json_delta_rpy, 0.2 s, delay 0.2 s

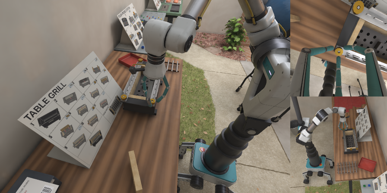R 470 148 997, 0 0 -100, 0 -100 0, 37, tips 0 -24 199, 22 13 199, -22 12 199. Base. Camera 362 583 1462, 22 -68 -70, -94 -34 3

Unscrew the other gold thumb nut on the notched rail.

{"arm": {"position": {"x": -0.9, "y": -0.1, "z": 0.1}, "rotation": {"roll": 0.1, "pitch": 0.1, "yaw": 0.9}, "grip": 0.16, "thumb": {"thumb_x": 0.0, "thumb_y": 4.2, "thumb_z": 0.0}, "index": {"index_x": -4.3, "index_y": -1.6, "index_z": -0.2}, "middle": {"middle_x": 3.7, "middle_y": -1.9, "middle_z": 0.0}}}
